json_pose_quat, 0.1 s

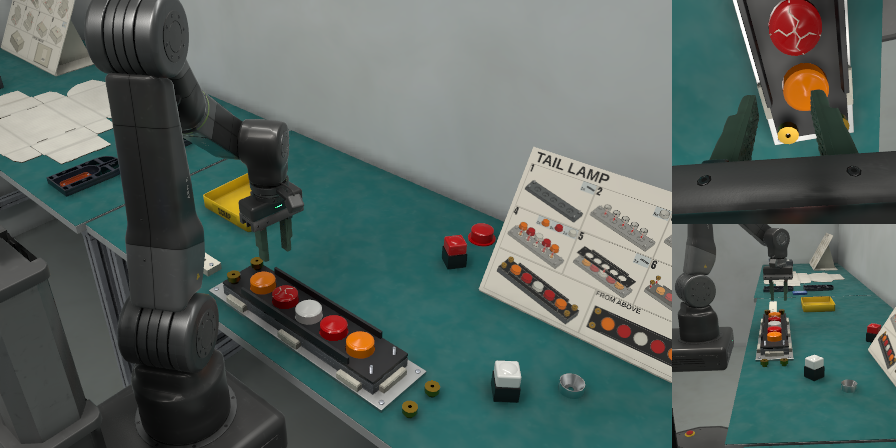R 361 100 128, 0 0 -100, -99 13 0, 40. Base. Camera -335 -735 902, 60 58 -55, 69 -73 -2
{"arm": {"position": [0.361, 0.100, 0.128], "rotation": [0.001, 0.660, -0.751, 0.001], "gripper": 0.040}, "base": [0.000, 0.000, 0.000]}

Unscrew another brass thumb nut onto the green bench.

{"arm": {"position": [0.368, 0.149, 0.116], "rotation": [0.001, 0.542, -0.840, -0.003]}}
